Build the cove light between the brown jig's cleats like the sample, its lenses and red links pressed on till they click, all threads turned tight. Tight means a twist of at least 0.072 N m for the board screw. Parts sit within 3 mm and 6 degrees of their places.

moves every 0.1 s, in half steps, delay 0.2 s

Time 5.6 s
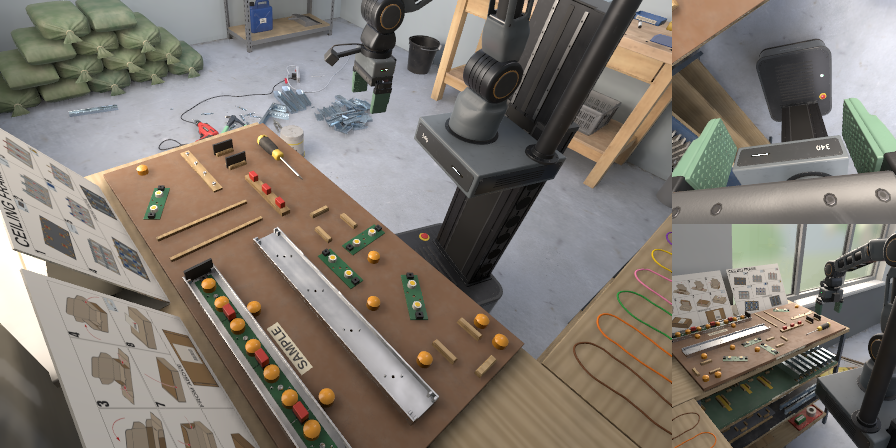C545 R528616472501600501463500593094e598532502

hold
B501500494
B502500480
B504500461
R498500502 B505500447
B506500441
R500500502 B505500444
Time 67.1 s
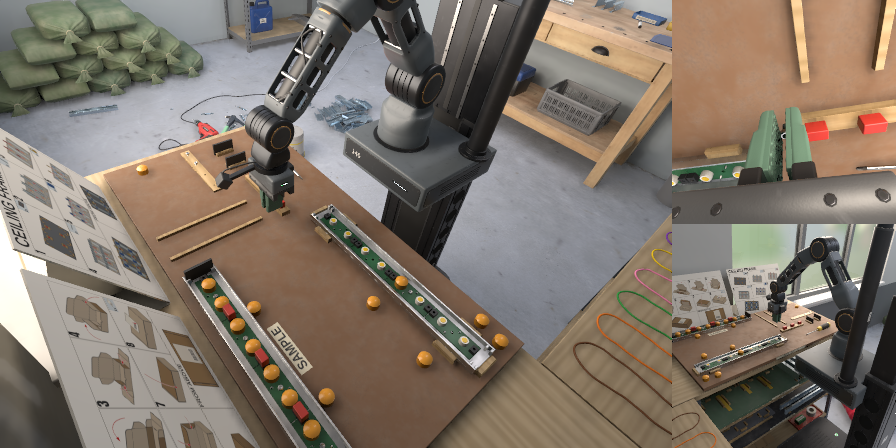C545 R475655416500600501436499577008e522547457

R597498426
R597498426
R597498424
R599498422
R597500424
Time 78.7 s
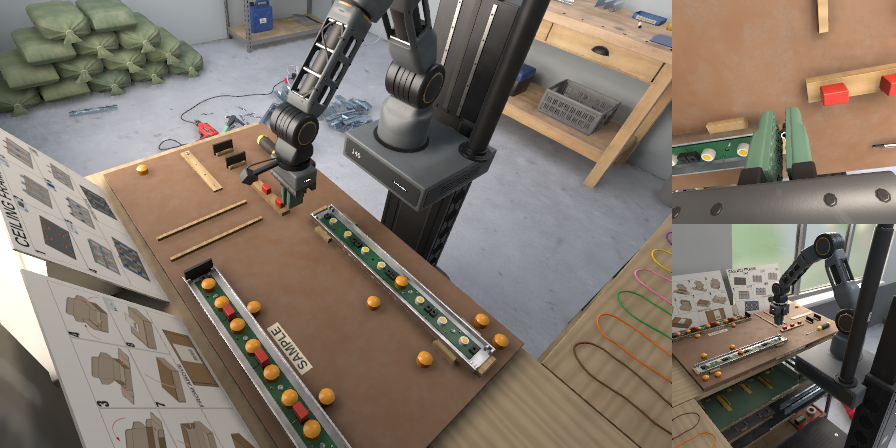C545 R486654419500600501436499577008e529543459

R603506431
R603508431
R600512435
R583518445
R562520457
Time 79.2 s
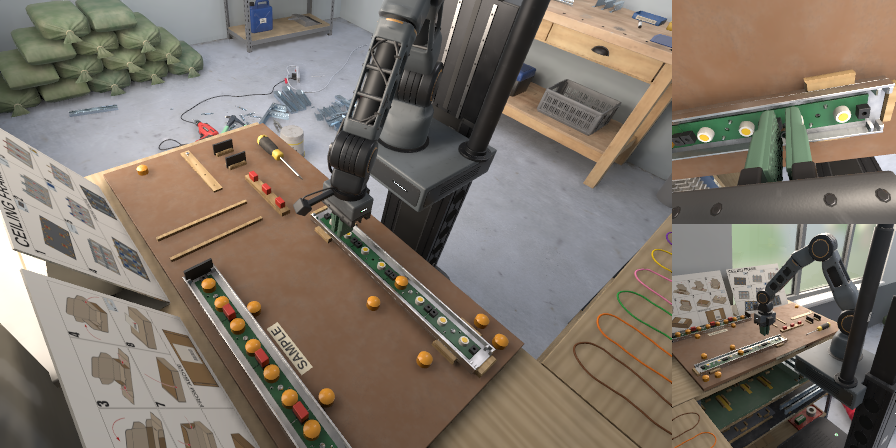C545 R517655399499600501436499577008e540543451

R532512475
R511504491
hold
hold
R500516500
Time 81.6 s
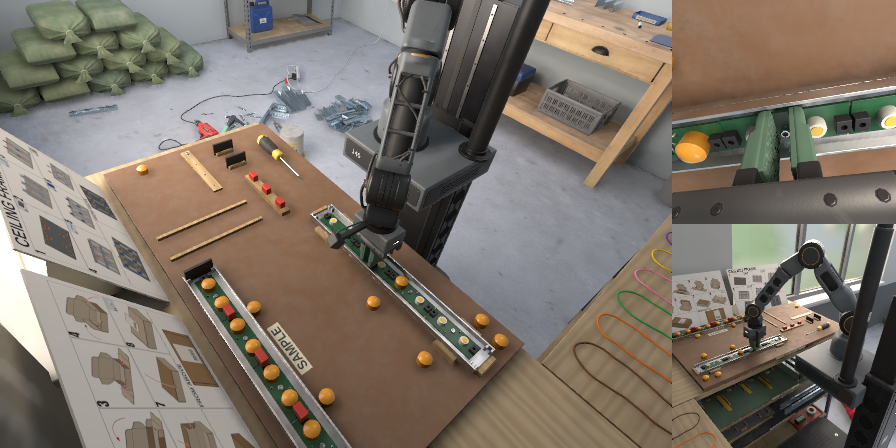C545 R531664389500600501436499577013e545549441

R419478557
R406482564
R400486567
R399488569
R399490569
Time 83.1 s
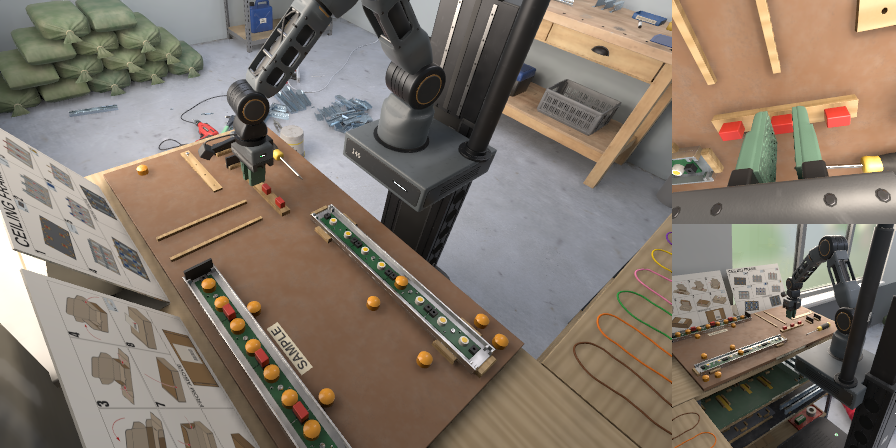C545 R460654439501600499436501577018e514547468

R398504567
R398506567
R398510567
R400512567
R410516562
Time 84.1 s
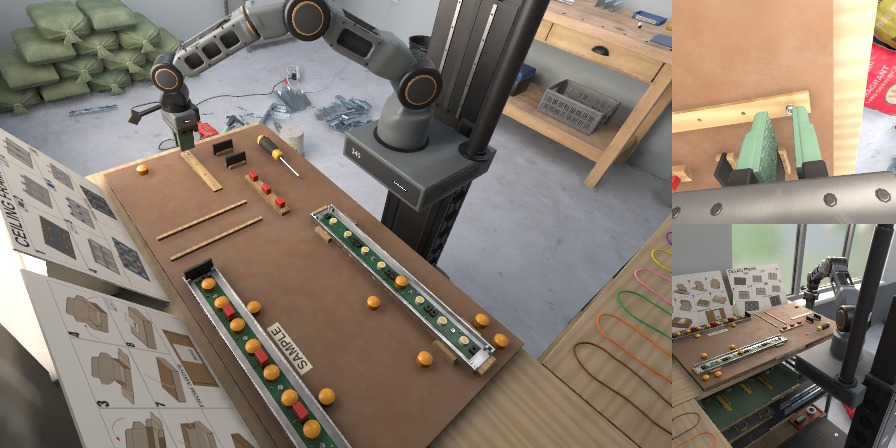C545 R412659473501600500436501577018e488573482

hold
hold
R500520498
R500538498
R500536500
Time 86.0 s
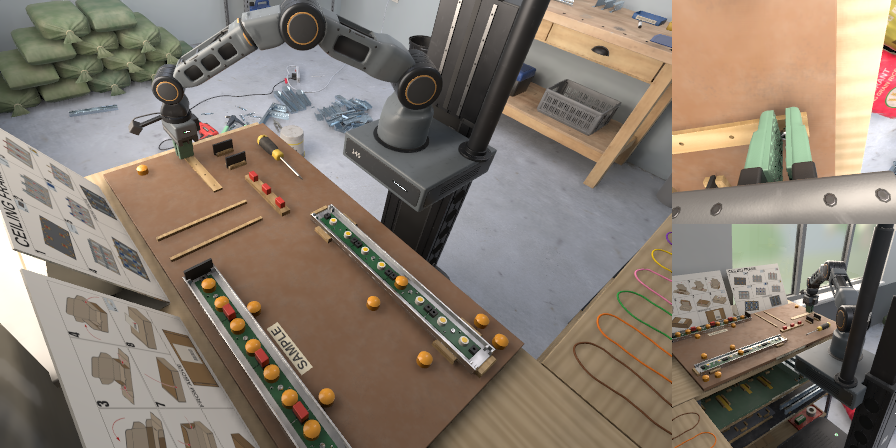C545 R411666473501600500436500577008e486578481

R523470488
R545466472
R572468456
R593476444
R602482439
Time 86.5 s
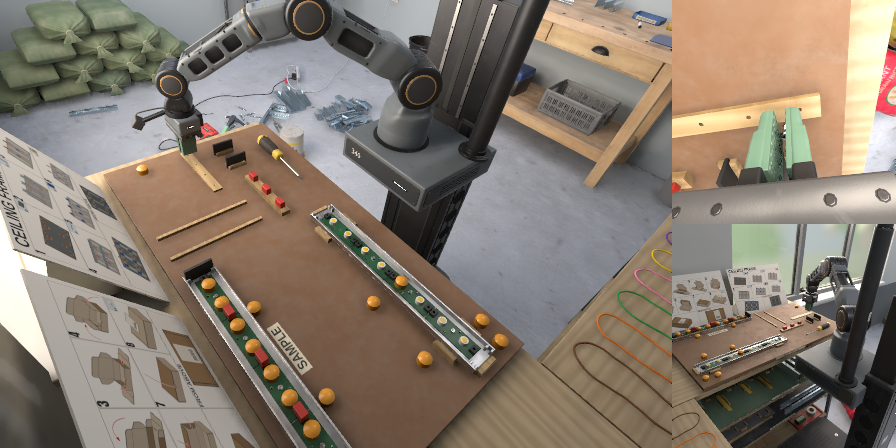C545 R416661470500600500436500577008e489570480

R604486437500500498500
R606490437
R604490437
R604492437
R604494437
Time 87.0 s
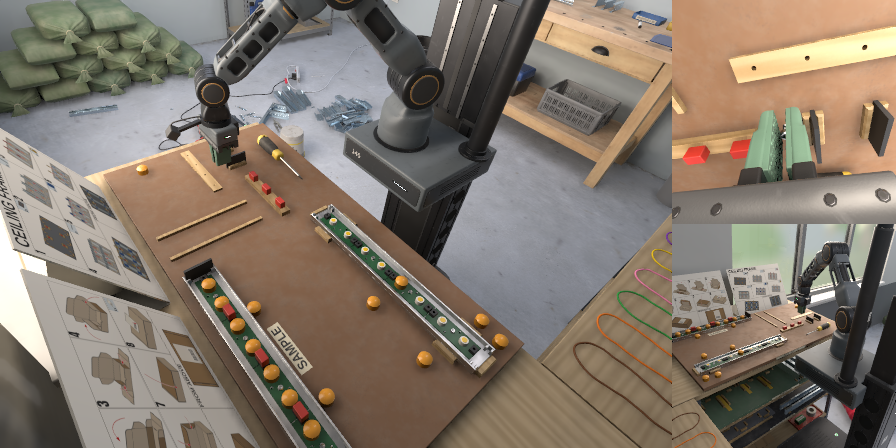C545 R443656453500600500436500577008e505552473

R604496437
R604496437
R606498437
R604500437
R604502437
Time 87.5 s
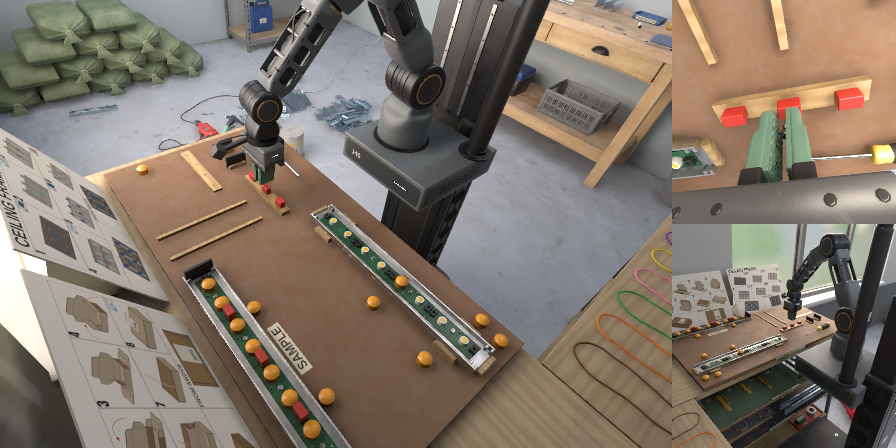C545 R468654438500600501436500577008e521543467

R604506435
R604508435
R602512439
R585518449
R562522461
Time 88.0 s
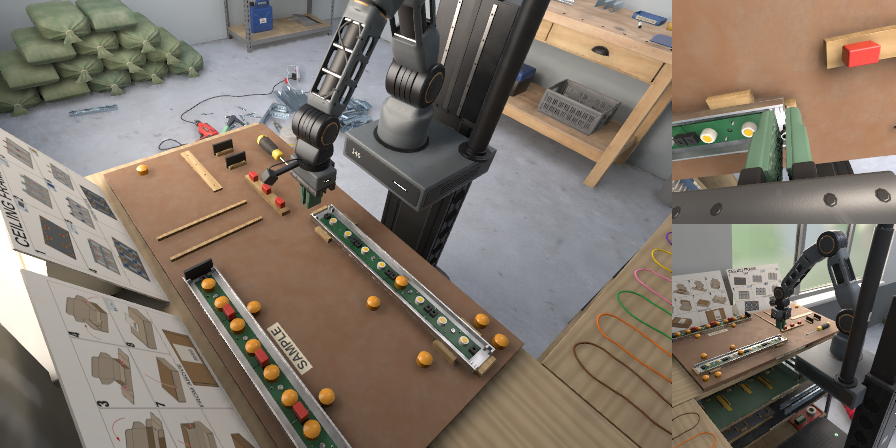C545 R500655419500600501436499577008e534540461

R532514477
R511504491
hold
hold
R498516500
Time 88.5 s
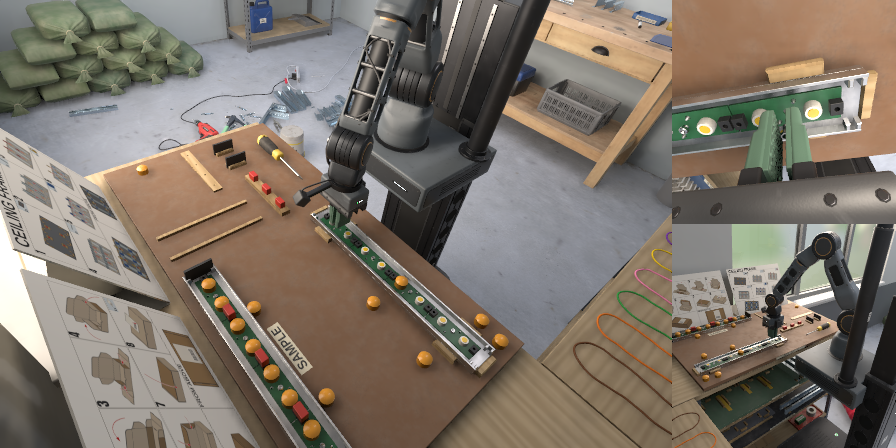C545 R514659410500600501436500577008e538541455

R498530500
R498530500
R498520500
R500512500
R500508500
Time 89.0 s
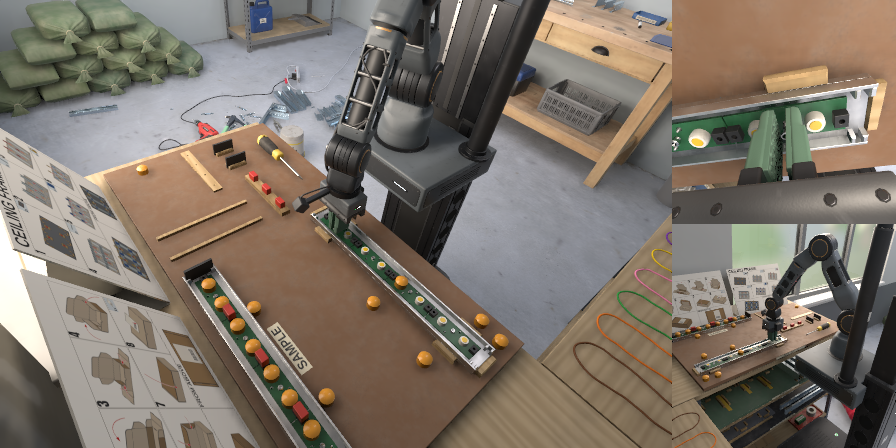C545 R513663410500600501436500577008e536544452

hold
R500504500
hold
hold
R500504500500500500510
R500504500500500500505
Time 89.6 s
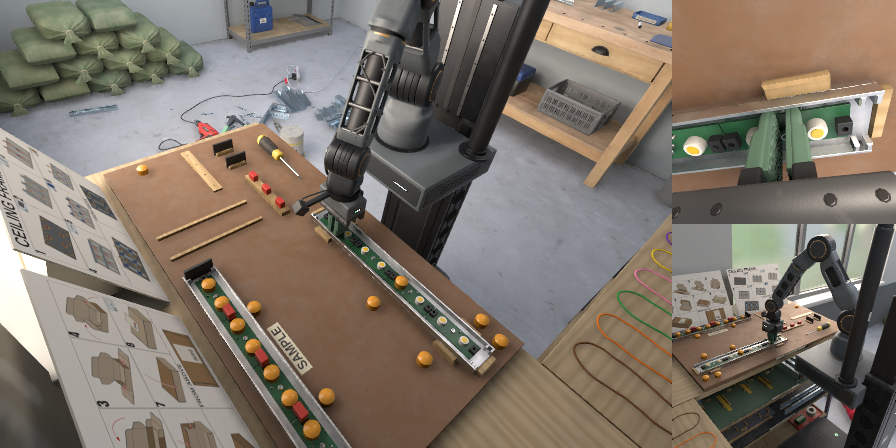C545 R513665410500600501436500577008e536544451

hold
hold
hold
hold
hold
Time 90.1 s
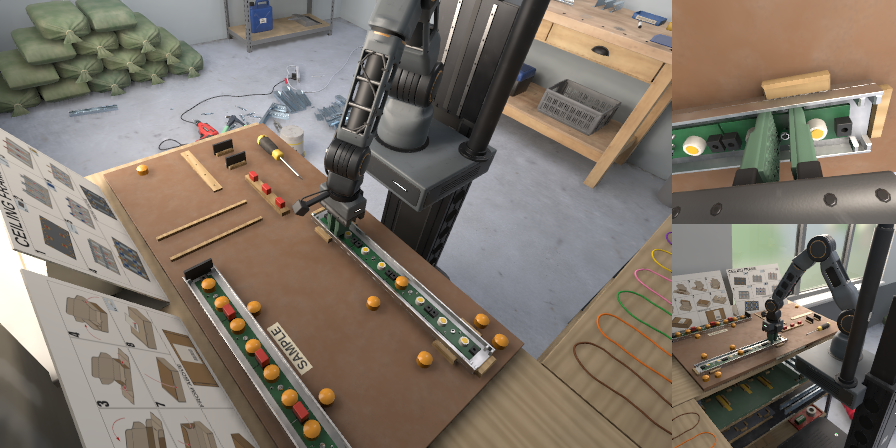C545 R513665410500600501436500577013e536544451

hold
R500498500
R500490502
R493478513500494500535
R479470534500482500500
R460468561500466500500
R444472583500452500500
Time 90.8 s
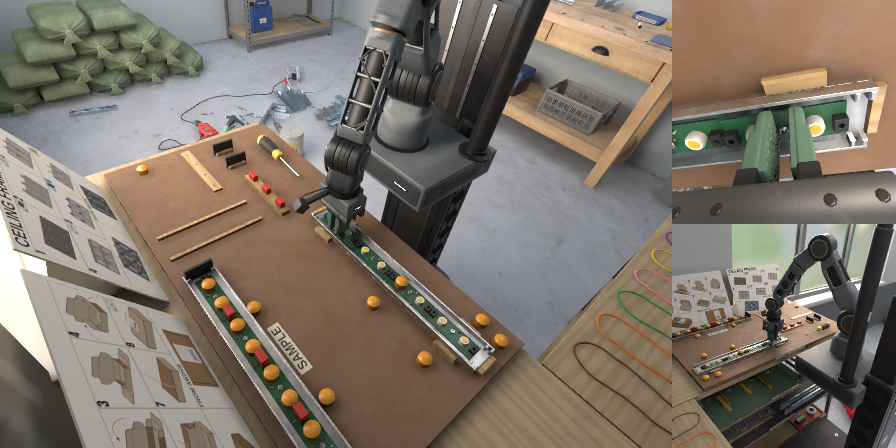C545 R513663411500600501435500576013e536543453

R437476597500446500500
R435482603500442500500
R433486604502440500500
R433488604502442502500
R435490605502442502500
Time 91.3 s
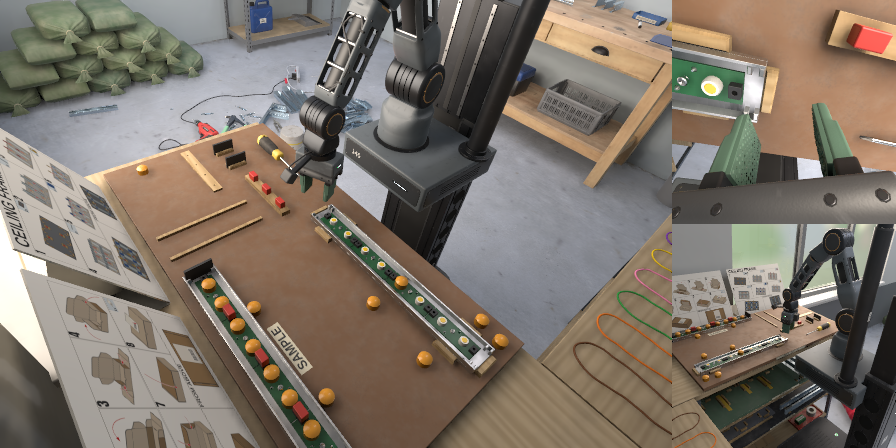C545 R500656431501600500411501546048e534537468

R435494605502440500500
R433498604502440500500
R431500604502442502500
R433504604502442502500
R432508606502440500500
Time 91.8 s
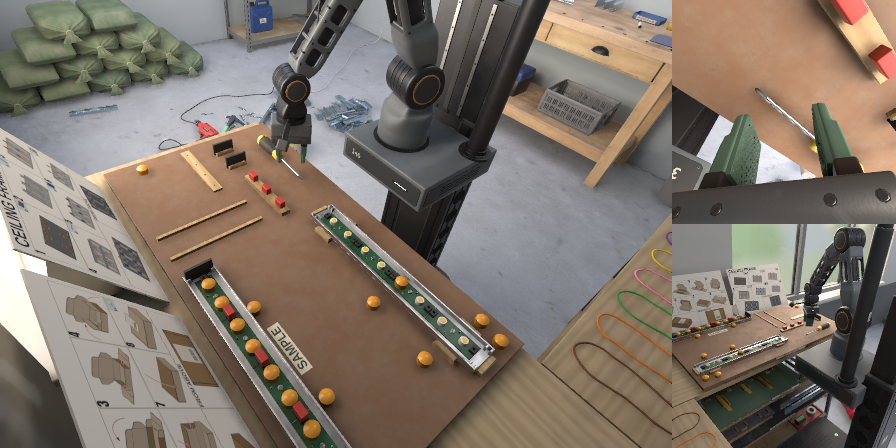C545 R481653462502600500401501487048e529536480

R439516595502446500500
R451522574502458500500
R468520547502474500500
R486510521500488502500
hold
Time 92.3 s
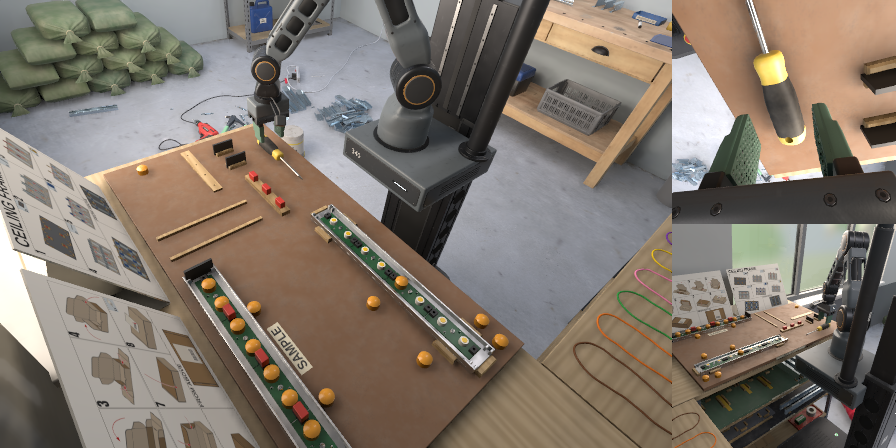C545 R465656488502600500419501441048e518541489

hold
R498500500
R498518500
R500550500
R500558500
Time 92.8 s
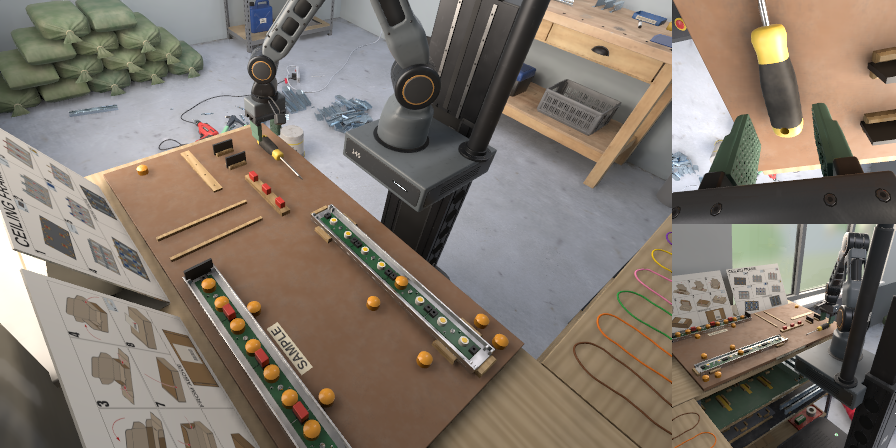C545 R464658490501600500423500437048e516542490

R500538500
R500516500502502500500
hold
R500502498500500500500
R500500500
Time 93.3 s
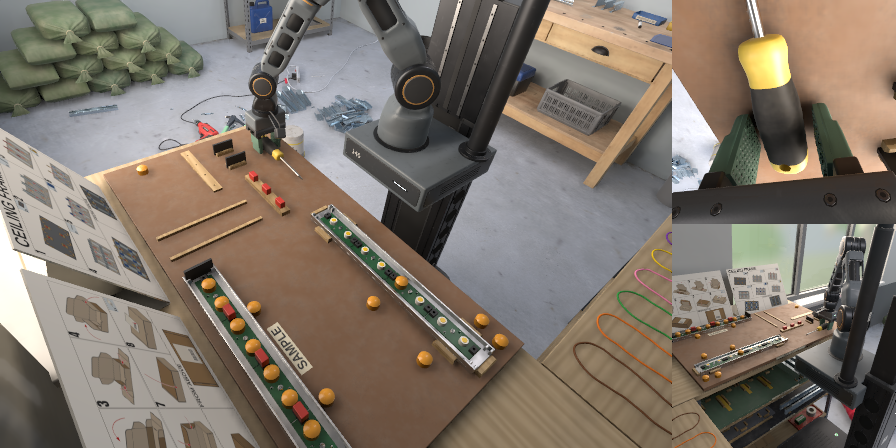C545 R464668490501600500423501437048e509547490

R500500500500500500497
hold
hold
hold
R500500500500500500497
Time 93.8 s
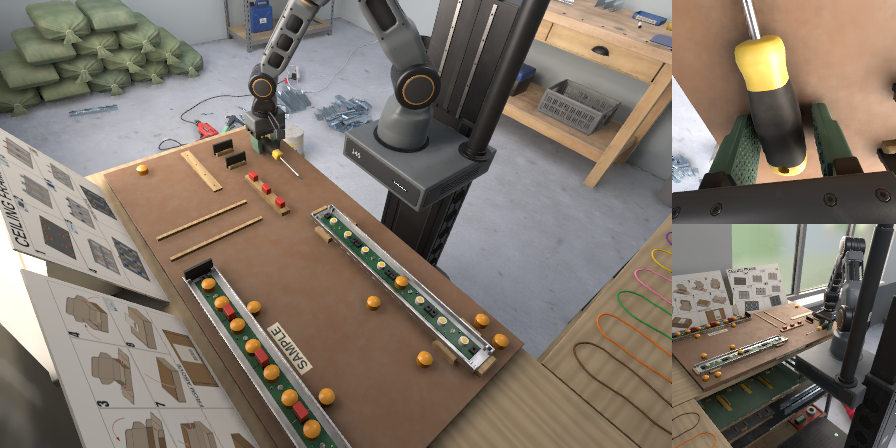C545 R463668490501600500422501437048e509547490

hold
R500500500500500500497
hold
R500500500500500500497
hold
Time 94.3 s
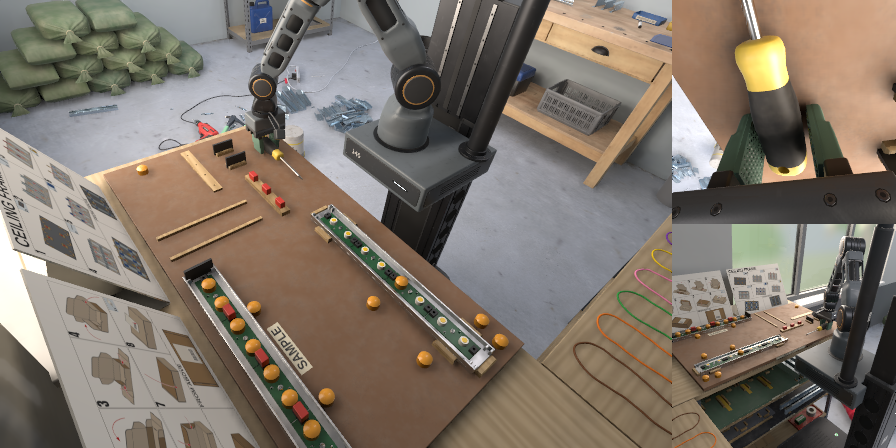C545 R463668490501600500422501437039e509547490

R500500500500500500497
hold
R500500500500500500497
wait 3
R500490500
R502480498
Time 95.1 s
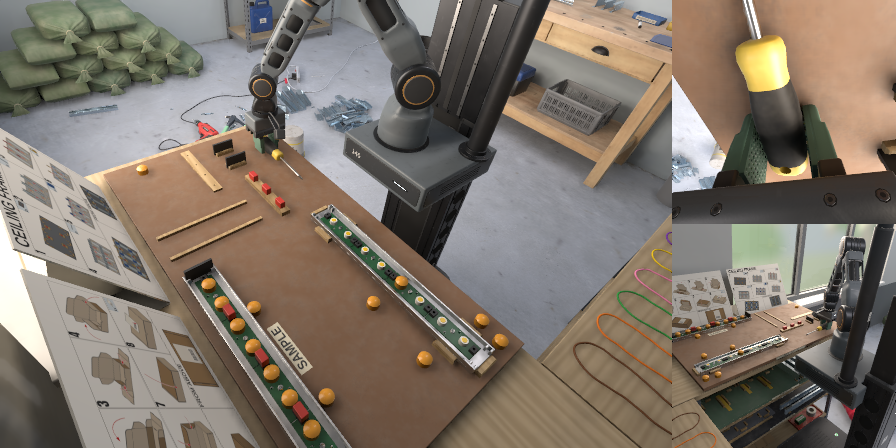C545 R463668490501600500422501437033e509547490

R509464487506500505500
R517450469513500509500
R527436448521500516500
R536430435526500522500
R543432425530500525500
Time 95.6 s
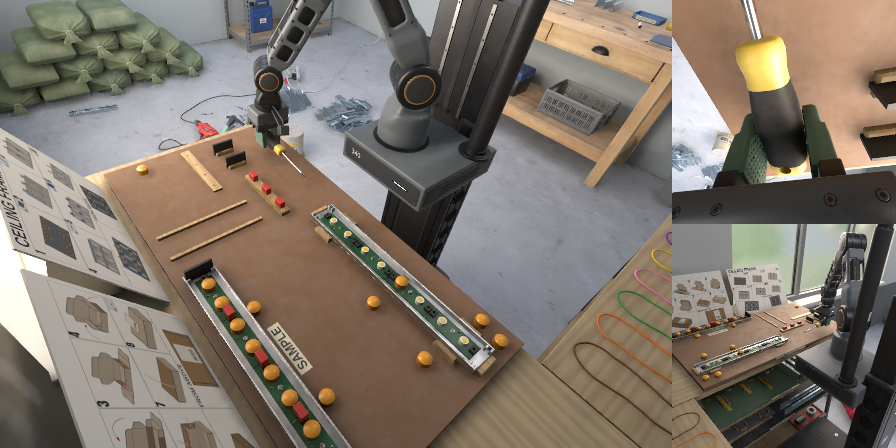C545 R466659486496600508422502437033e516542487

R545440420532500525500
R546454416534500527500
R543470420532500527500
R531498445521500518500
R514520473
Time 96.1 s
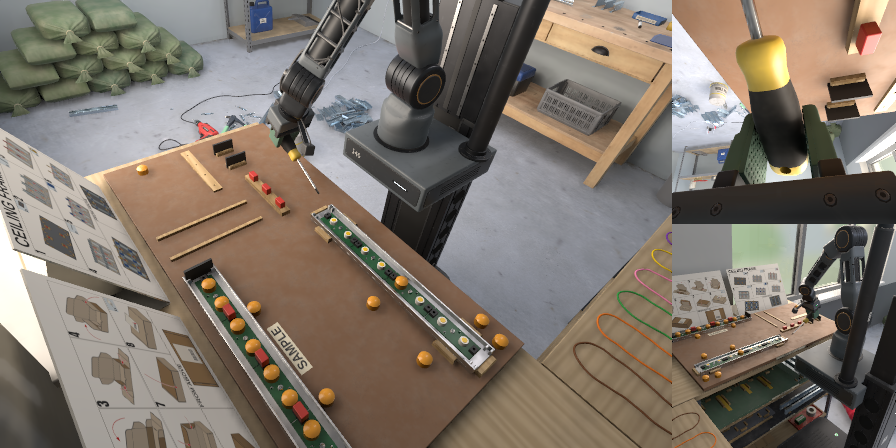C545 R477643465472589537423502436033e536534478

R509508487494502495500
R516484483487500491500
R527466470483500486500
R532460461481500482500
R534460455479500482500
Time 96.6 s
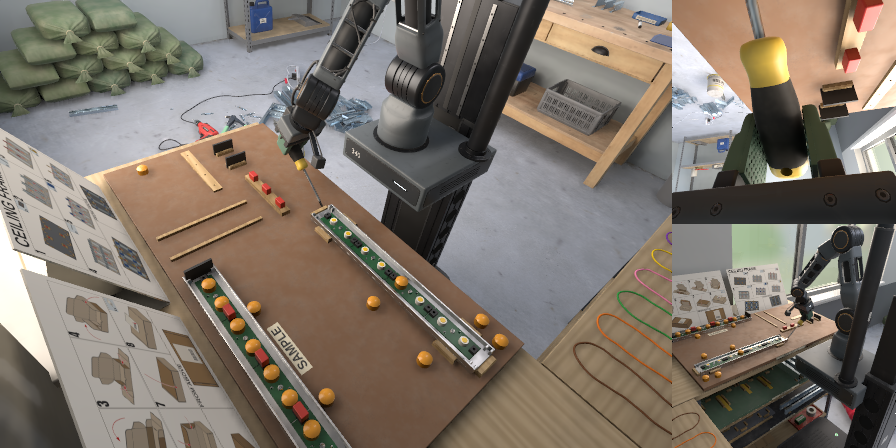C545 R482642457470588537423501436032e538534474

R538462453478502482500
R540468451478502482500
R540472451478500482500
R541476449478500482500
R541480449479500482500
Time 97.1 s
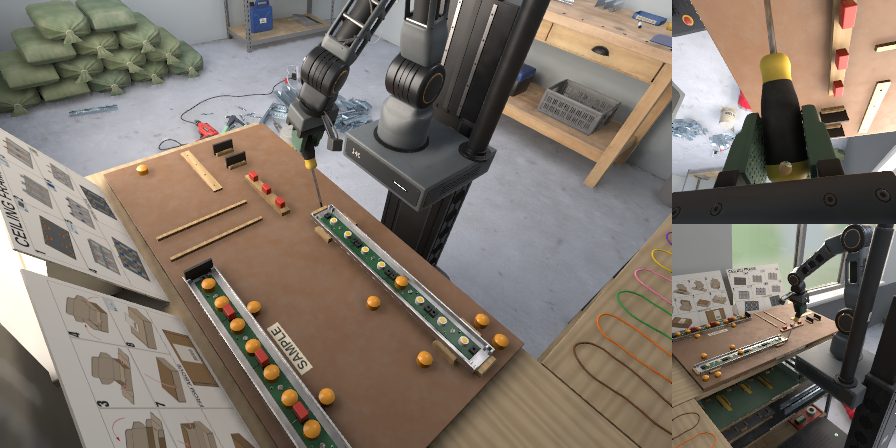C545 R491632446483596522423501437032e547532481

R536488453481500482500
R532492459483500486500
R523496470489500491500
R516498481493500493500
R507500491
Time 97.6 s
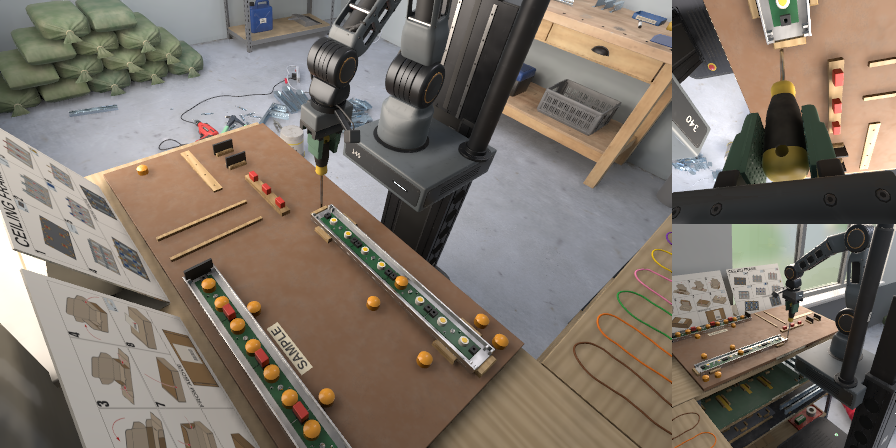C545 R502628432498600504423501436032e550531483

R502500498498500498500
hold
hold
hold
hold
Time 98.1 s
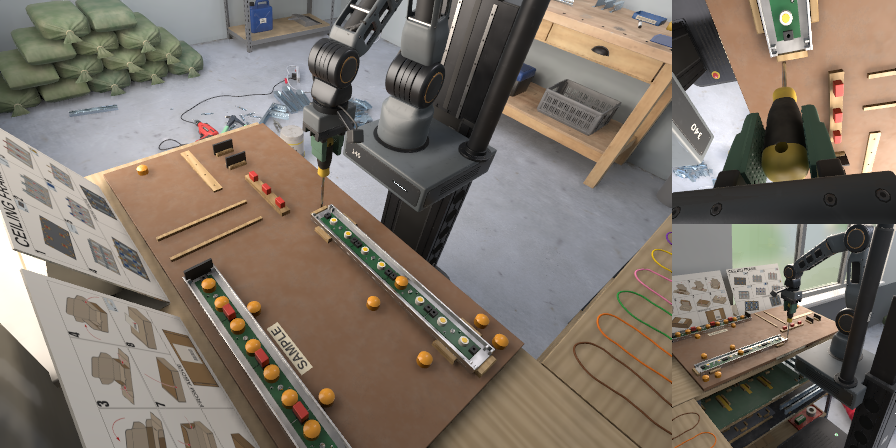C545 R503628431501600501423501436032e550531483

R500500502498500500497
hold
hold
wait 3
R500500500502500500490
R500498500502500500490
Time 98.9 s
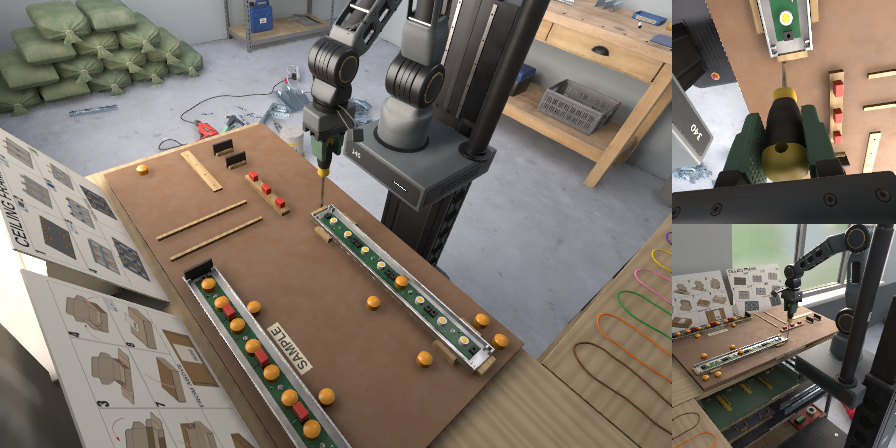C545 R503628431501600500423501436032e550531483

R500490500500500500490
R500482500
R500478500
R502476498500496500500
R507470491500476500500
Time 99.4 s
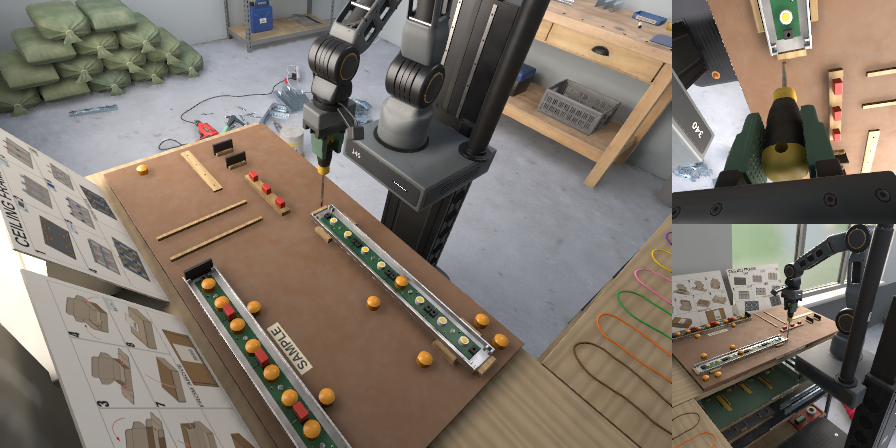C545 R503626431501600501423501436031e551531484

R512468479500450500500
R517478469500424500500
R521490462500406500500
R526496458500400500500
R524498458500398500500
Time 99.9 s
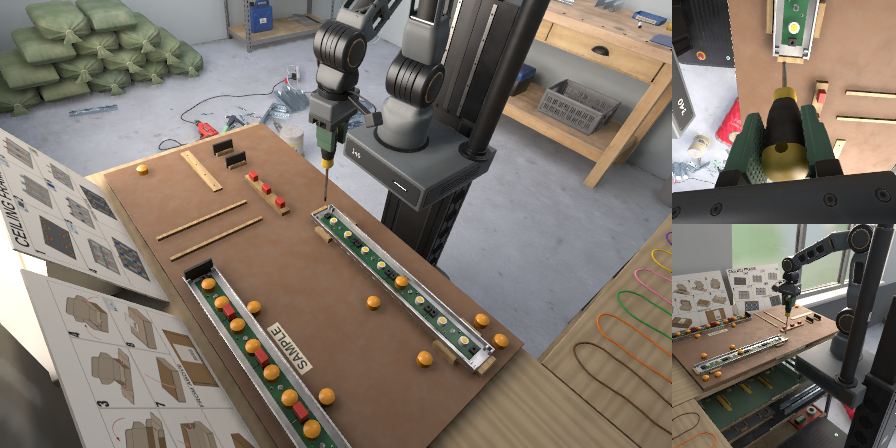C545 R506619427500600501450501413031e553531485

R524500460500398498500
R524502460498402498500
R521504466498416500500
R514504473498436500500
R507504487500464500500
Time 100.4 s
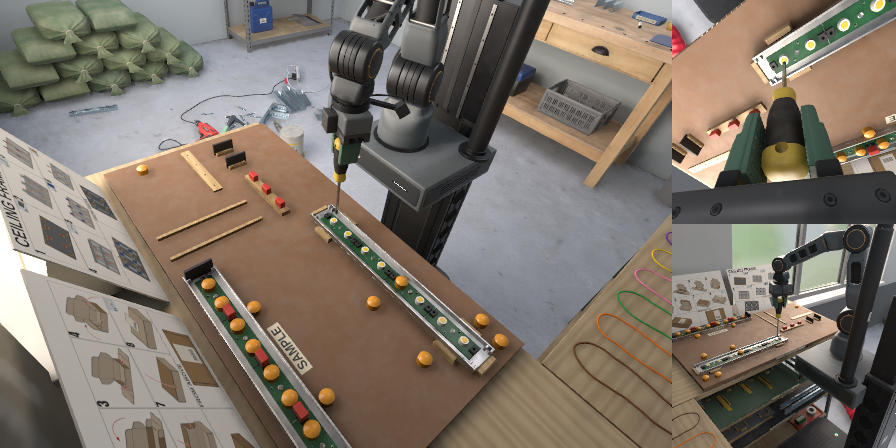C545 R512618416501600502533501406031e551531480

R502502496500488500500
R500498500
hold
hold
hold
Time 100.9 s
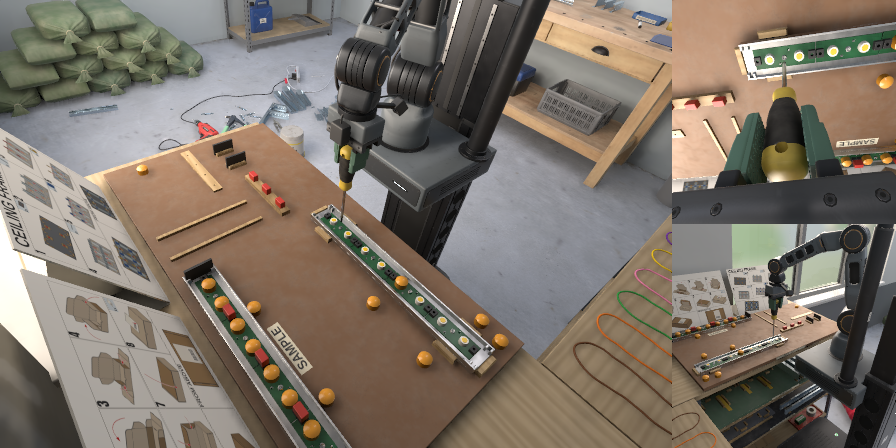C545 R514619412500600501567501426031e550532478

R500506500
R502514500
R502516502
R500514502500506500500
R500510500500546500500
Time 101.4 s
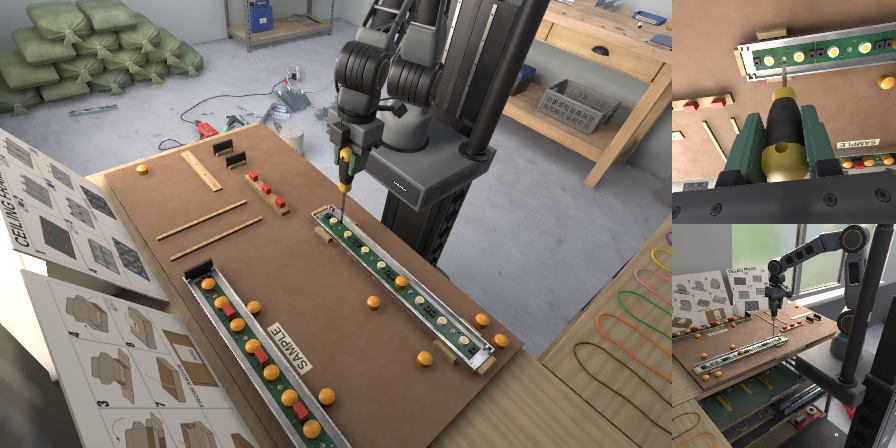C545 R515621412500600501567501426031e550532477

R500504498500590500500
R500500500500608500500
R500498500500610500500
R500500500500612500500
R500500498500612500500
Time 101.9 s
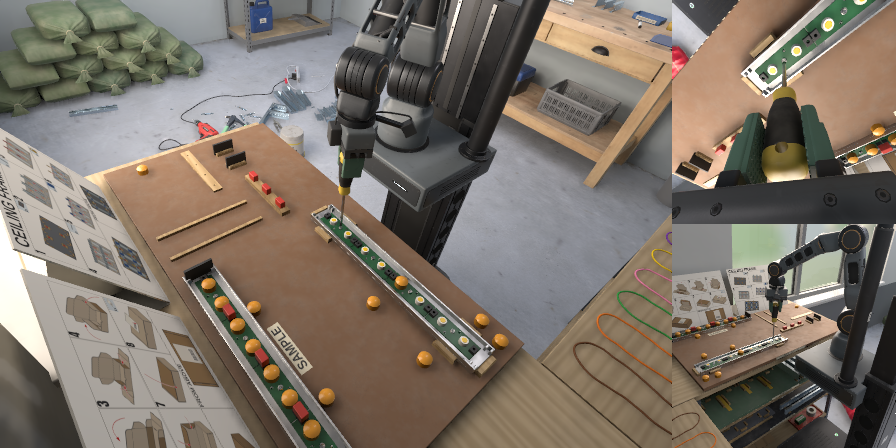C545 R515623412500600501518501402031e550532476

R500500500500610500500
R498498500500612500500
R498498500500612500500
R498500500500612500500
R500500500500612500500
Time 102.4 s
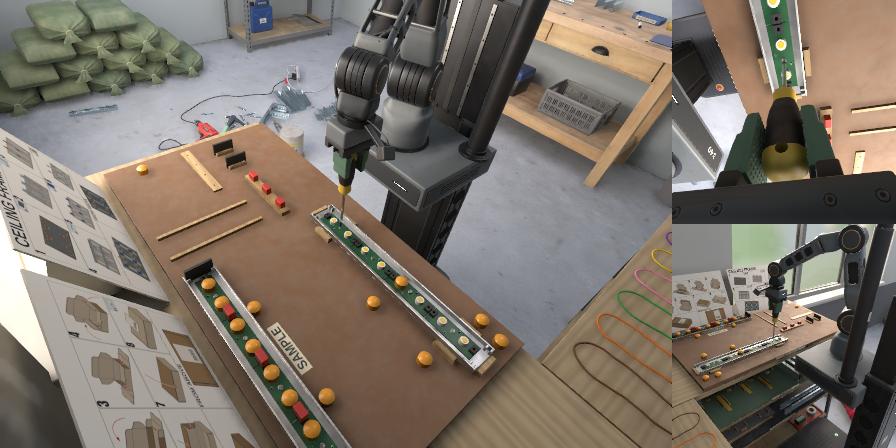C545 R514623412500600501417501444031e550532476

R500500500500612500500
R500500500500612500500
R498500500500612500500
R498500500500612500500
R500500502498612500500
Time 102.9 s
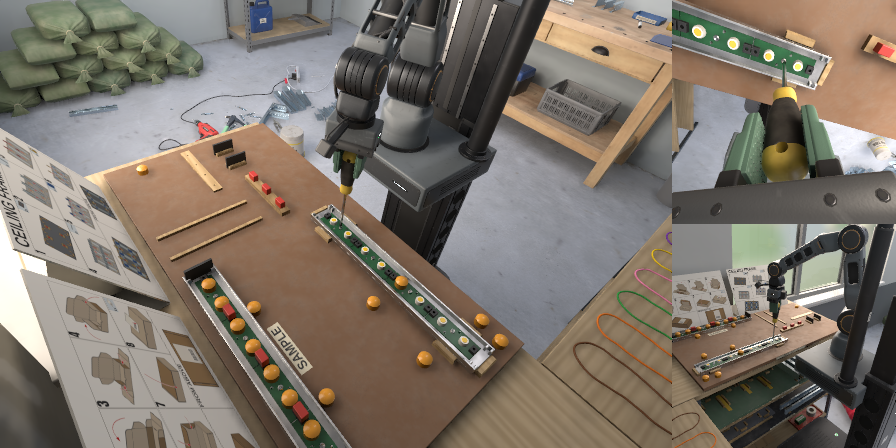C545 R514623411500600501411500546031e549532476

R500498502498612500500
R500498502500612500500
R500500500500612500500
R500500500500612500500
R500500502500612500500
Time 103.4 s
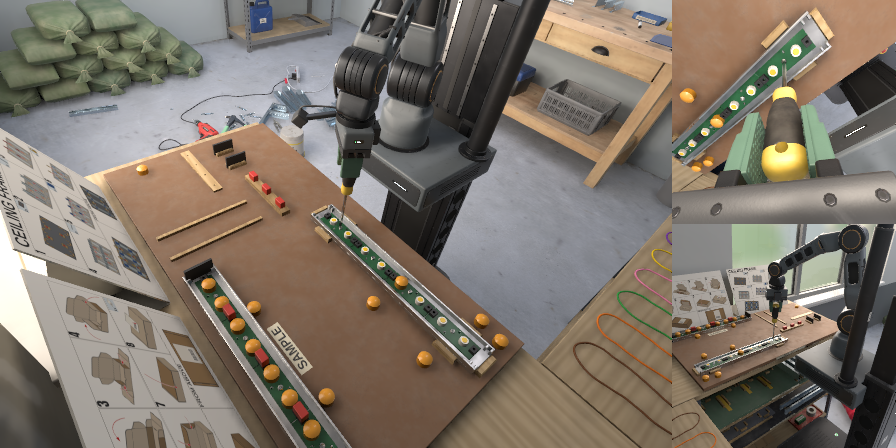C545 R514623412500600501497499600031e550532477

R500500502500612500500
R500500500498612500500
R502498500498604500500
R500498500500566500500
R500500500
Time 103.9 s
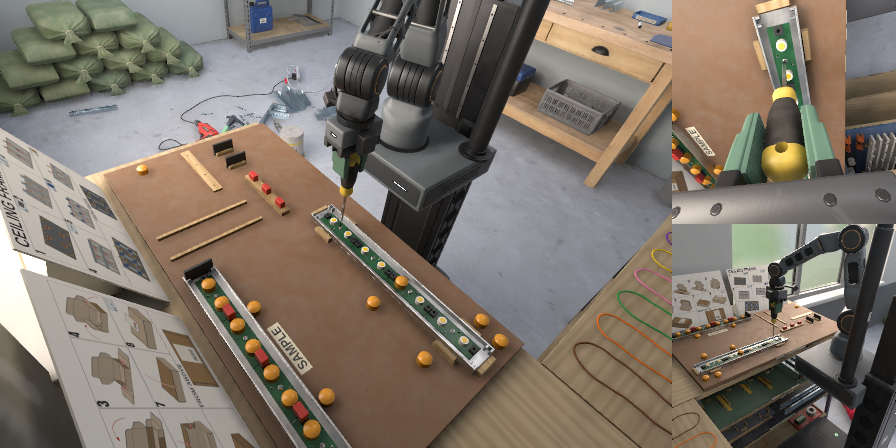C545 R514623412500600500585500553031e550532477

hold
R500500500500500500500
hold
R500498500500494500500
R500488500500468500500
R500480500500436500500
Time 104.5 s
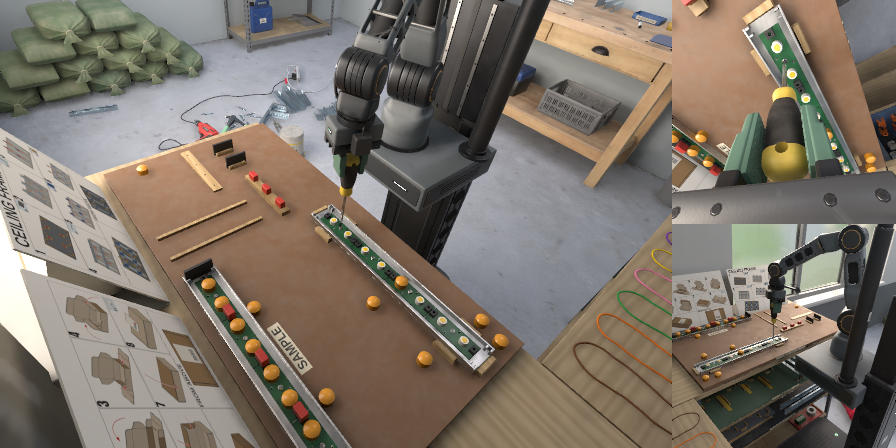C545 R514623412500600501594500535031e550532476

R500486500500408500500
R500498500500390500500
R498502500500384500500
R498500500500382500500
R500500500500382500500
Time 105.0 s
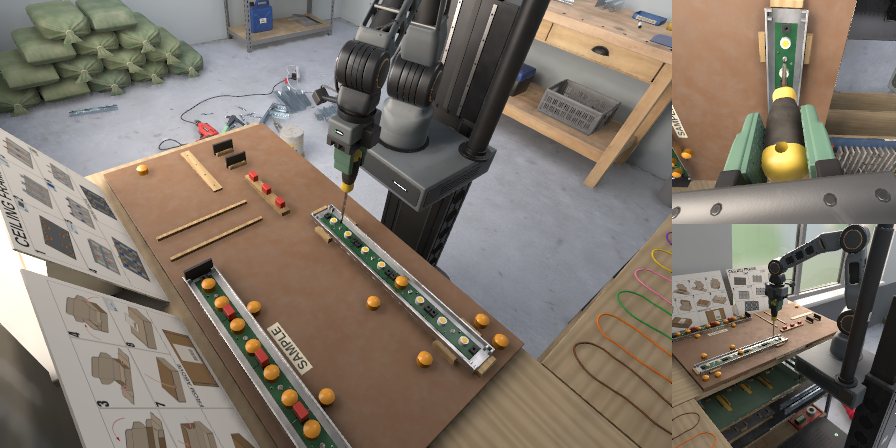C545 R514621412500600500552500585031e550532478

R500500500502382500500
R500500498502382500500
R500500498500382500500
R500500500500382500500
R500500500500382500500
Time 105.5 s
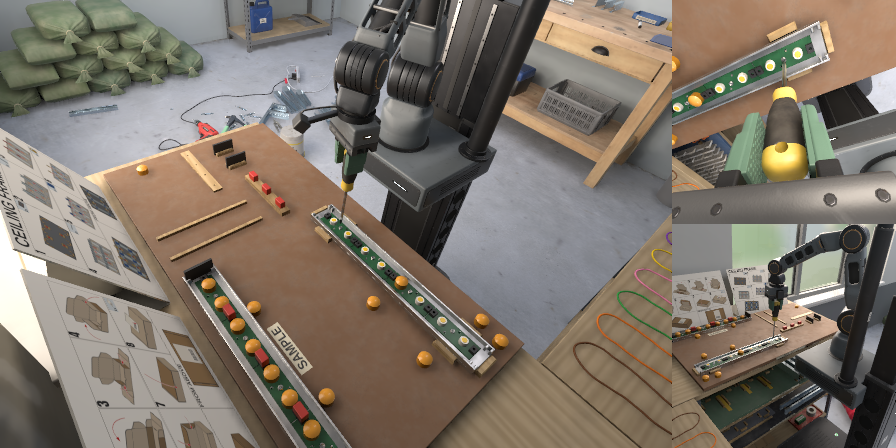C545 R514621412500600501456499590031e550532477

R502502500500380500500
R502502500500380500500
R500500500500382500500
R500500500500382500500
R500500500500382500500
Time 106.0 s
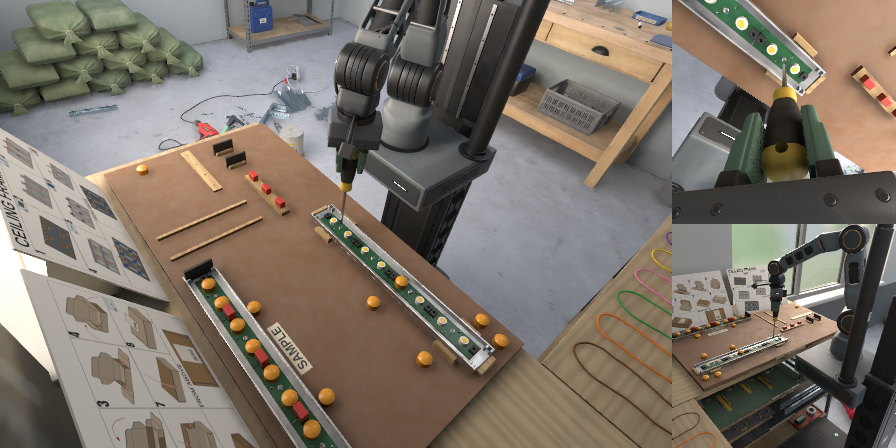C545 R514621411500600501400500499031e550532477

R502500502500382500500
R500500502500382502500
R500502500500382502500
R500506500500382500500
R500512502500398500500
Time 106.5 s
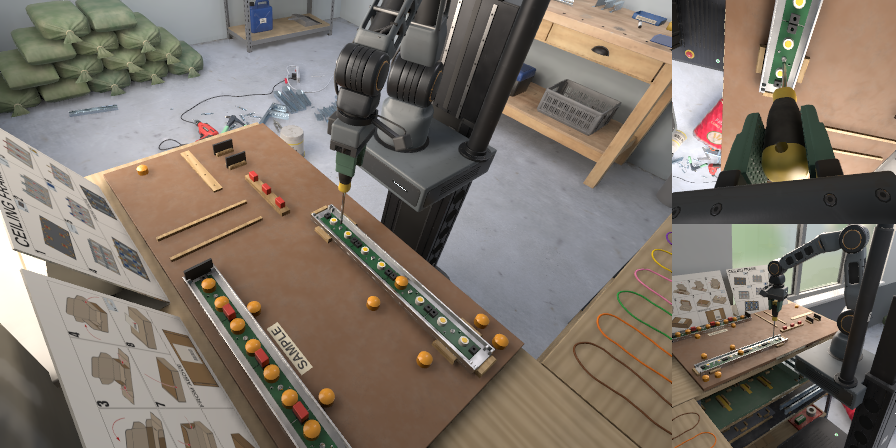C545 R514622412501600501457501410031e550532477

R500510502500478500500
R500502500500568500500
R500500498500606500500
R500500498500612500500
R500500498500614500500
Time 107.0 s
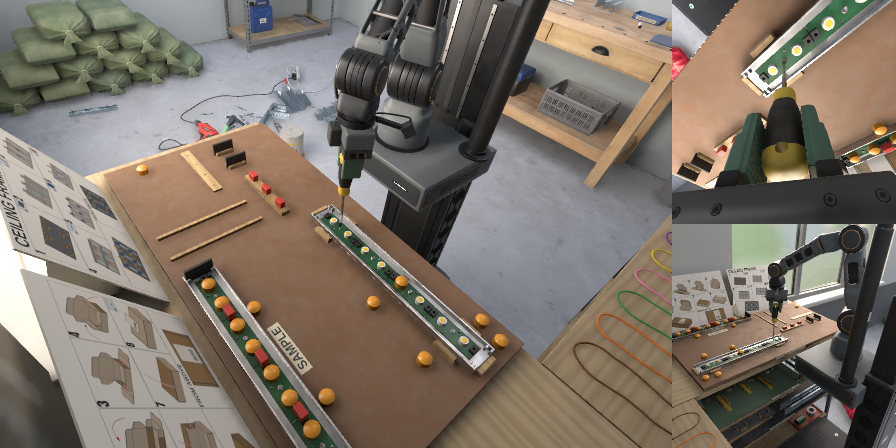C545 R514624412500600501506501400031e550532476

R500498500500616500500
R498498500500614500500
R498500500500614500500
R498500500500614500500
R500500500498614500500
